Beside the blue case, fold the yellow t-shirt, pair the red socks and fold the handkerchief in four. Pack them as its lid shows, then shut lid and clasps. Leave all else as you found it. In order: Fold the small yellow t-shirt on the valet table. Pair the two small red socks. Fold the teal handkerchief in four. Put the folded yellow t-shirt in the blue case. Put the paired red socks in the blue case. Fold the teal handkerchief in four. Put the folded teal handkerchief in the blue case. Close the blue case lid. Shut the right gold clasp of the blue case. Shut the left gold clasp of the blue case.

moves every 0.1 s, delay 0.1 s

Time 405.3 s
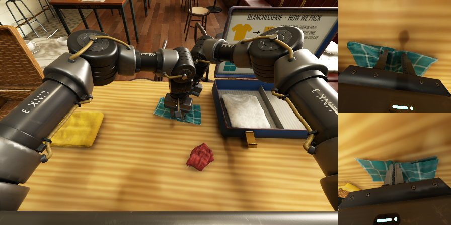C552 R516637374469593478594525476003e565548335 L510639355500600503404500529036e456549334 E500552

L499504500
L499504501500500500495
hold
L500503500500500501495
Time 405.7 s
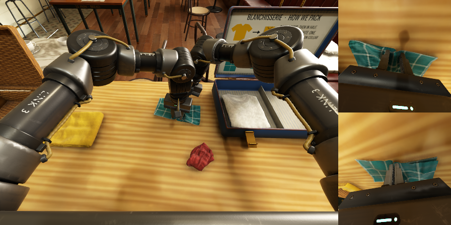C552 R516637374469593478594525476003e565548335 L510639355501600503404500529028e456549334 E500552

hold
L499504500500500500495
hold
L499503501500500500494
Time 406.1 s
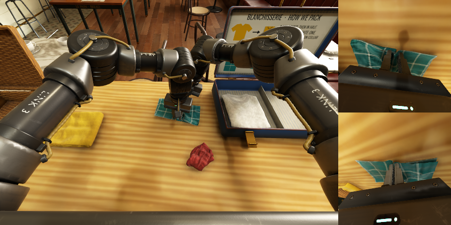C552 R516637374469592478594526476003e565548335 L510639355501600503404500529019e456549334 E500552

hold
L500504500500500501496
hold
L500503500500500500497
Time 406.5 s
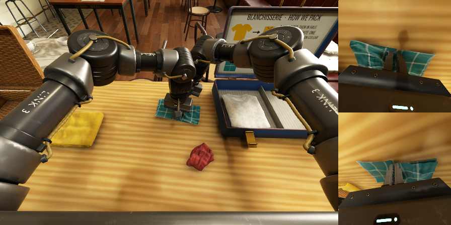C552 R516637374469593478594525476003e565548335 L510639355500600503404499529010e456549334 E500552

hold
L499504500500500500494
hold
hold
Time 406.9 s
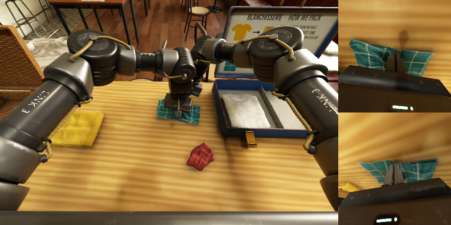C552 R516637374469593478594525476003e565548335 L510639355501600503404500529002e456549334 E500552

L500503500
hold
L500504500
hold
hold
L500503500
hold
hold
L500500501
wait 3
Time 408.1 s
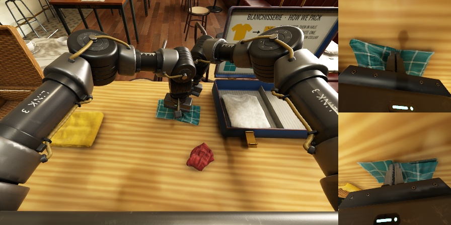C552 R516637374469592478594525476003e565548335 L510639355500600503404499529002e456549334 E500552

hold
L500501500500500500510
L500501500500500500508
hold
hold
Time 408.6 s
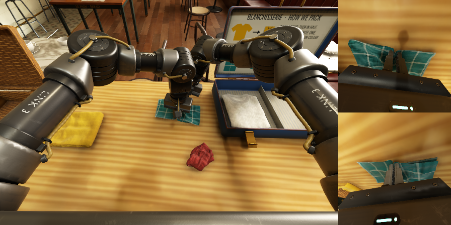C552 R516637374469592478594525476003e565548335 L510639355500600503404499529011e456549334 E500552

L500501500500500500509
hold
hold
hold
L500500500500500500511
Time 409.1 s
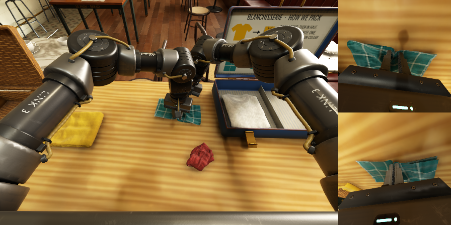C552 R516637374469592478594525476003e565548335 L510639355500600503404499529019e456549334 E500552

hold
hold
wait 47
L500501500500500500508
hold
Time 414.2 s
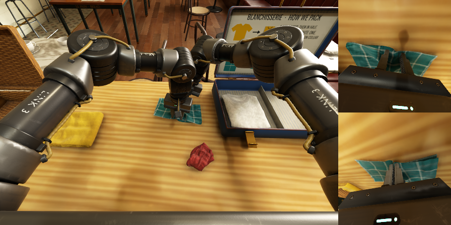C552 R516637374469592477594525476003e565548335 L510639355500600503404499529030e456549334 E500552

hold
hold
L500500500500500500506
L501497500500499500500
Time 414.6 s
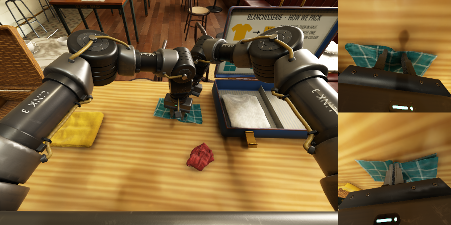C552 R516637374469592477594525476003e565548335 L510639355500600503404499529044e456549334 E500552

L503496500500498499500
L506498499500496499500
L506500499500495500500
L504500499499496500500
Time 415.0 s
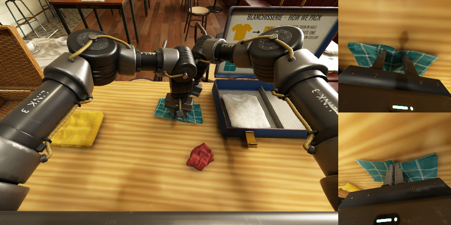C552 R516637374469592477594525476003e565548335 L512638355501600504403500525044e456549334 E500552

hold
L500500500500500500500
hold
L500501500
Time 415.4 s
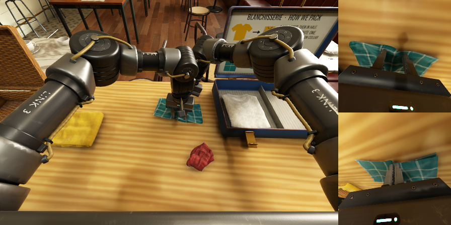C552 R516637374469592477594525476003e565548335 L512638355501600503403500523044e458549334 E500552

L500503500
L500504500
L500504501
L500504501
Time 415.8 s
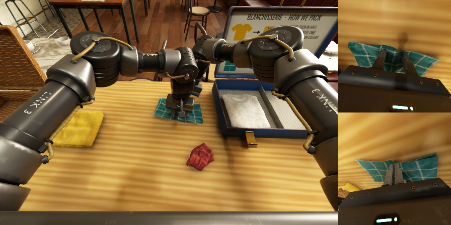C552 R516637374469592477594525476003e565548335 L512639355501600503403500523044e458549334 E500552

L500504500
L500505500
hold
L500504500500500500495
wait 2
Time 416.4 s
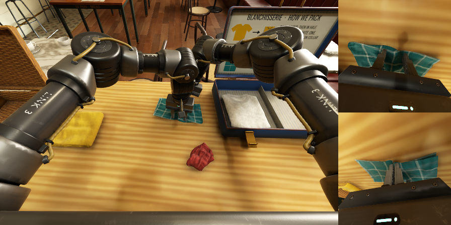C552 R516637374469593478594525476003e565548336 L512639355501600503403500523044e458550334 E500552

hold
L500504500500500500495
hold
hold
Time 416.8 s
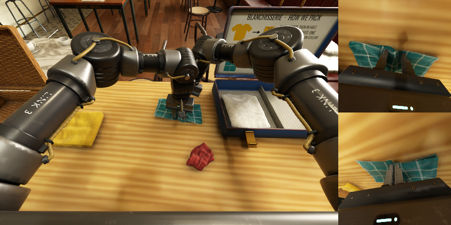C552 R516637374469593478594525476003e565548336 L512639355501600503403500523035e458550334 E500552

hold
L501504500500500500496
hold
L500504500500500500497
L500504501500500500490
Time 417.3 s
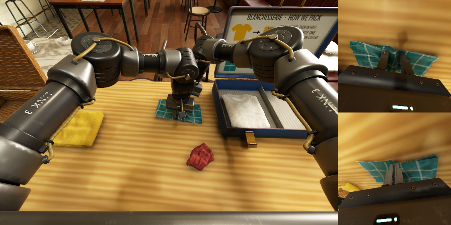C552 R516637374469593478594525476003e565548336 L512639355501600503403500523031e458550334 E500552

hold
L500504500500500500509
hold
hold
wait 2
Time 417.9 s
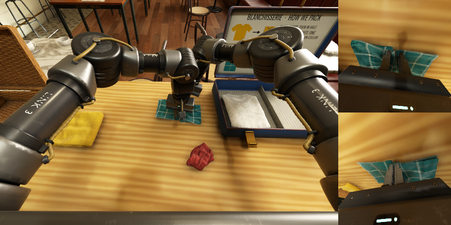C552 R516637374469593478594525476003e565548335 L513639355501600504403500523021e458550334 E500552

hold
hold
L500504501499500500496
hold
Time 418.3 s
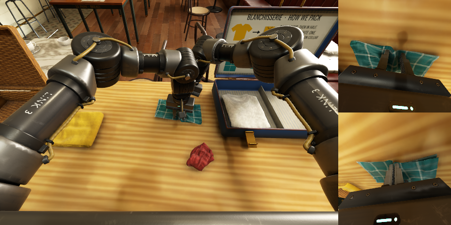C552 R516637374469592478594525476003e565548335 L513639355501600504403500523030e458550334 E500552

L500504500500500500500
hold
L500504500500500500495
hold
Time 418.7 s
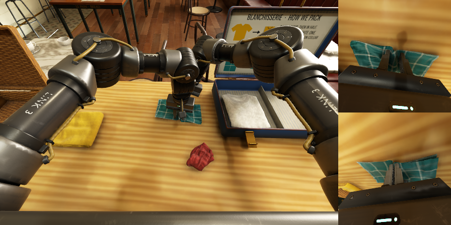C552 R516637374469592478594525476003e565548335 L513639355501600503403500523026e458550334 E500552

hold
hold
L500504500500500500496
hold
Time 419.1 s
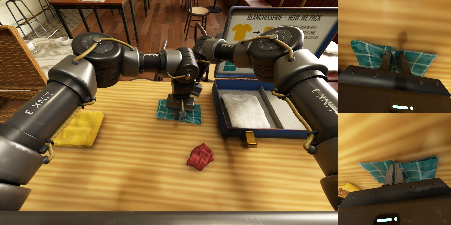C552 R516637374469592478594525476003e565548335 L513639355501600503403500523018e458550334 E500552

L500504501500500500497
hold
L500504500500500500497
hold
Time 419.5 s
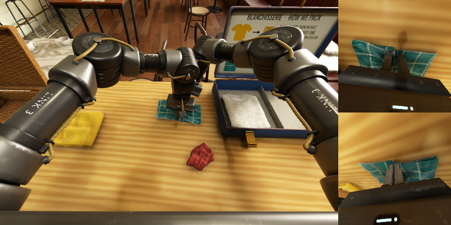C552 R516637374469593478594525476003e565548336 L513639355501600503403500523013e459550334 E500552

hold
hold
L500504501500500500496
hold
hold
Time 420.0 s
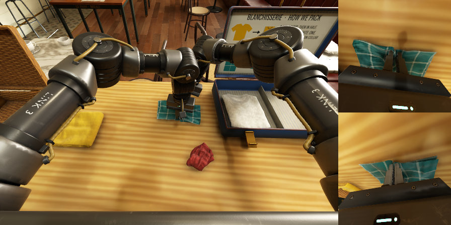C552 R516637374469593478594525476003e565548336 L513639355501600503403500523010e459550334 E500552

hold
L500504500500500500495
L500504500500500500495
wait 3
L500504500500500500490
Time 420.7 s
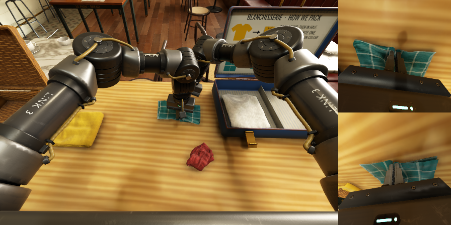C552 R516637374469592478594525476003e565548335 L513639355501600503403500523006e459550333 E500552

hold
hold
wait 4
R500499500500499495500 L499500501503499499500
R500496500501499491500 L499496501506499498500
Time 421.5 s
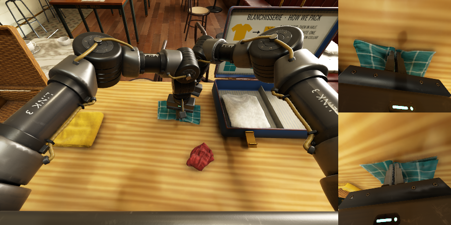C552 R516637374470593478594525476003e565548335 L513639355501600504403500523005e459550333 E500552

R499493500501499489500 L499493501508499498500
R500491500501499489500 L499490501508499498500
R501490499501499490500 L500488501507499499500
R501490500501499491500 L500488501506499499500
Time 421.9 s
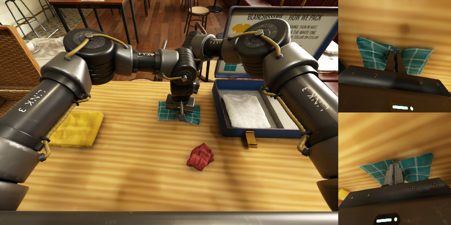C552 R516634374485596478597511478003e556544335 L513636355504599514402500522005e455548334 E500552

R501490500500500492500 L499488501505499499500
R501489500500500494500 L498488501503500499500
R500488500500500496500 L498488501
R500488500 L499487501501501500500
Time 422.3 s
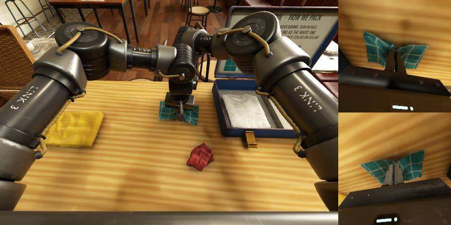C552 R516630374494598479598501479003e548541333 L512631355505598520402500521005e453545334 E500552

R501487500500502499500 L499486501501502500500
R501485500500504500500 L498485501500503500500
R501483500500505500500 L497484501500505500500
R500483501500506500500 L496483502500506500500
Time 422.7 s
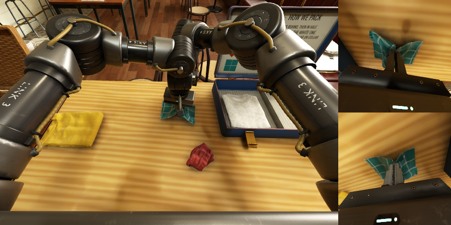C552 R516624374495598479597500475003e547537333 L512625356505598521403500524005e451541334 E500552

R500483501500507500500 L496483502500507500500
R500484501499508500500 L496484503500508500500e491485499
R501485501499509500500 L496485503500509500500e491482498
R501485502500509500500 L495486504500510500500e491483498
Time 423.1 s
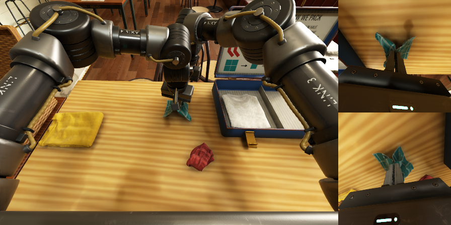C552 R516617374492598479594500465003e549533332 L510618357508598520406500535005e448536334 E500552

R501487502500510500500 L494487505500511500500e492482497
R500488502500512501500 L493488506500512501500e492483497
R500488502500515501500 L492488507500514501500
R500488503501516501500 L492488509501515501500
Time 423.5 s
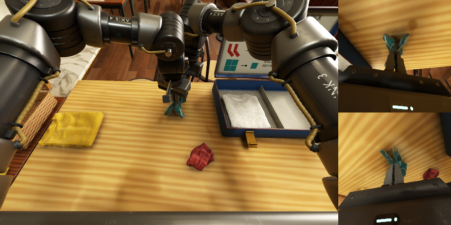C552 R517612375488597481587501451003e552531332 L507612359510598519413500550005e444528333 E500552

R500491503501514501500 L492491509501514501500
R499494503500512501500 L493493508501512501500
R499495502500511501500e511493499 L495495507501510501500
R500495502500510501500e512493499 L495495506501510500500
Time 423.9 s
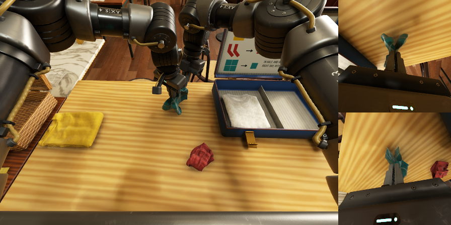C552 R516609377484597484575502434003e557529332 L504609363512598518424498565003e440525333 E500552

R501495502501510501500 L495496506501510501500
R500497502501510501500 L495496506501510501500
R500497502501510501500 L495497507500510501500
R500497502501510501500 L495497508500510500500
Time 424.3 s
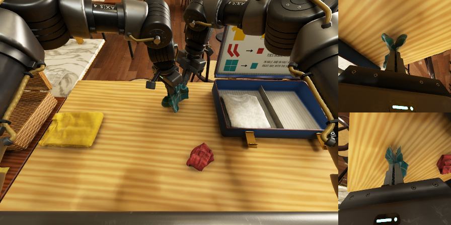C552 R517607378481597488565504424003e562528332 L502607365514598517435496576003e438524332 E500552

R500498502502513500500 L494498509501513501500
R499499503502516500500 L494499511502517501500
R499499504502518501500 L494499513503518501500
R499499504503519501500 L494500513503518501500
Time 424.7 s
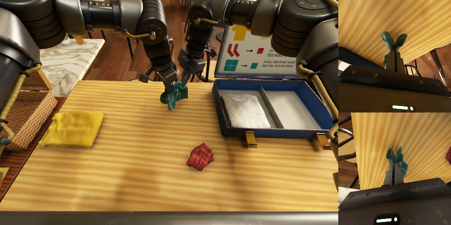C552 R516606379478597496545507411003e569529333 L500606370517597515455494589003e435523332 E500552

R499500503503519501500 L494500514503518501500
R498500503504519501500 L494500515504519501500
R498500503504518501500 L495499515504519501500
R497500503504518501500 L495500515504518501500
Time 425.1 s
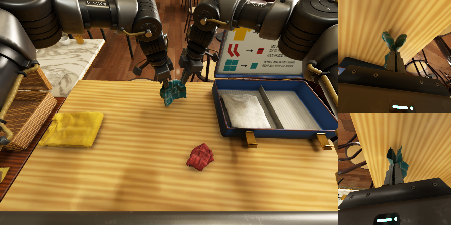C552 R516606380477597506523511403003e574531333 L498607376519597515477489597003e434523332 E500552

R498500503503515501500 L496500513504515500500
R498500502502512501500 L497500510503512500500
R499500502502510501500 L498500508503510500500
R499500501502509500500 L499500508503509500500
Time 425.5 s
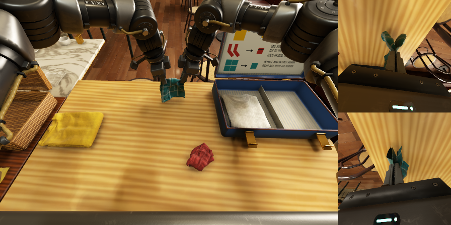C552 R515606381478596514503515401003e577532333 L496607381522596516497485599003e434523332 E500552

R500499501502505500500
R500500500501502500500 L500500502500502500500
R500500500
hold
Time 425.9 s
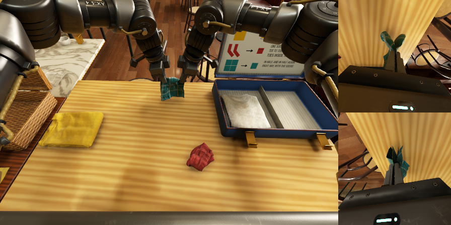C552 R515606382479596518496517402003e578533333 L496607383523596516504483598003e434523332 E500552

hold
L499499499
hold
hold
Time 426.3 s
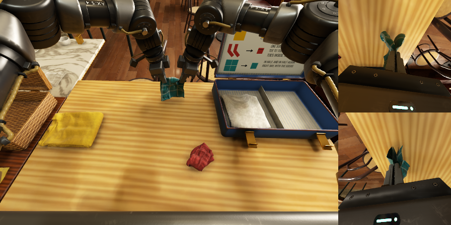C552 R515606382479596518496517402003e577533333 L496607382523596516503483598003e434523332 E500552

hold
hold
hold
R499499503505500500500 L499500503506500501500
R498499507511500499500 L499499507512500500500
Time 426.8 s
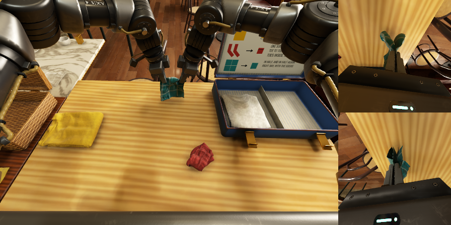C552 R515606382479596518496517402003e577533333 L496606382523596516503483598003e434523332 E500552

R498499509514500499500 L498498508514501500500
R497500509515500499500 L497498508515501500500
R497500510516500500500 L497498509515500500500
R498501510516500500500e507501499 L498499510516500499500
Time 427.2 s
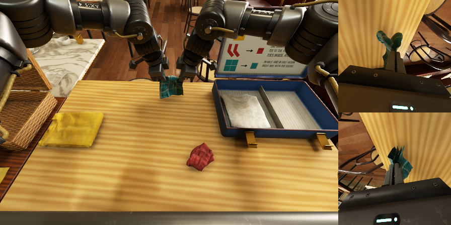C552 R514606385480592534496534406003e580534332 L495606386523592533504465594003e430523332 E500552

R498501511516500499500 L498501511516500499500
R497502511516500499500 L497502511516500500500e494503500
R497503511517500500500 L497503511517500500500e496504501
R498504510516500500500 L497504511516500499500e495508502
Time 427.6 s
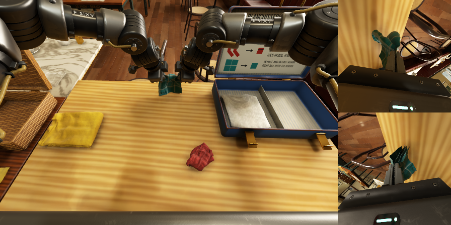C552 R513606390481582554497555416003e582535332 L494606390523582553504445584003e426523332 E500552

R499502506510500500500 L499503507510500499500
L499501502504500500500
hold
R501500500
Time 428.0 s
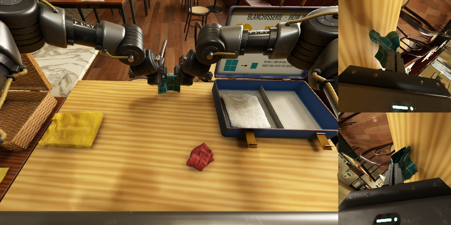C552 R512607392481573566497567425003e583537332 L493607393524573564503433574003e425526332 E500552

R501500500
hold
hold
hold
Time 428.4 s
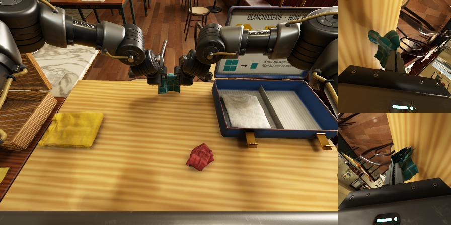C552 R512607392481573566497567425003e583538332 L493607393524573565503433574003e425526332 E500552

hold
hold
hold
R500514499503500500500 L500509499502500500500
R500527498505500499500 L500518498504500499500
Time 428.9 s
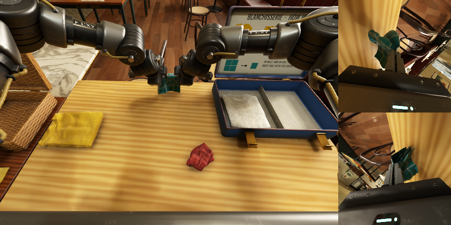C552 R512607392481573566497567425003e583538332 L493607393524573564503433574003e425526332 E500552

R500530493505500499500 L500520493505500499500
R499520487504500500500 L499515487
R499514475503500500500 L499511475502500500500e500504501
R499510465 L499509466e501500500
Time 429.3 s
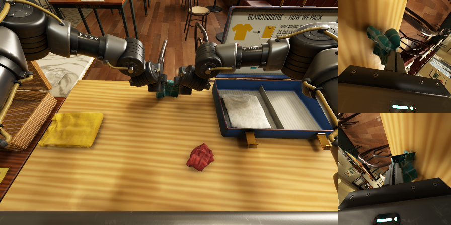C552 R512618389481569570498571430003e583545333 L493614390524569568503429571003e424531333 E500552

R499510460500500500500 L499510460e503499500
R499511460499500500500 L498512460499500500500e505502501
R499515460497500500500 L498517460497500500500e508505502
R499518462496500500500 L498521462496500501500e511510503
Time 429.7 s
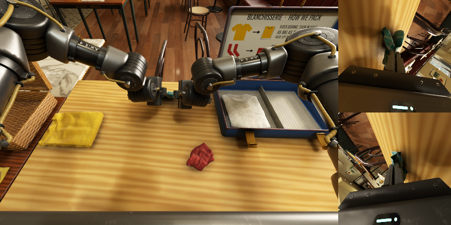C552 R512622374481568571497572430003e582548334 L493619375525569569502429570003e425532334 E500552

R500520464495500500500 L499525463495500501500e513512503
R499522466494500500500 L499527465495500500500e512514503
R499523469494500500500e483505501 L499527469495500500500
R499521473495500499500e478497502 L499525473495500501500
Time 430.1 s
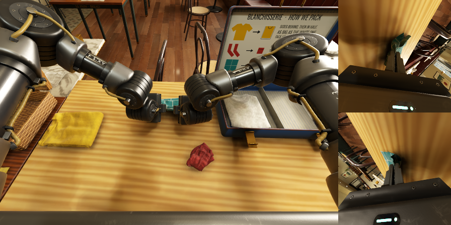C552 R511630359480572566497567426003e576552335 L492628360524573564503433575003e430536335 E500552

R499512484e484495501 L499516484496500501500
R500504494e493498500 L500506494
R501501499499500500500e501499500
hold
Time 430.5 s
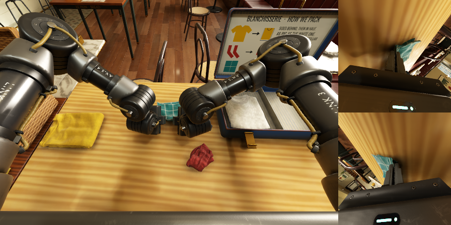C552 R511637352481575563498564423003e571552335 L492636353524576560503437578003e433542336 E500552

hold
hold
hold
R499499499499501500507 L500499499500500499510
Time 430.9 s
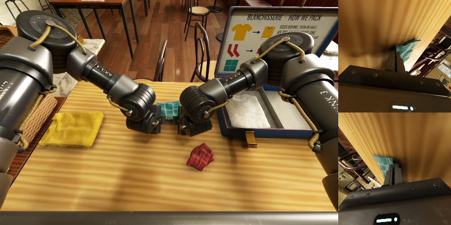C552 R511636352481576562498563423003e571551335 L492636352524576560503438578003e433541336 E500552

R499498498497501500512 L500498498499500499512
R499498496495500500500 L500498495496500500500
R500498494494500501505 L500497493494500501505
R500499491490500501500 L500499491490500501500
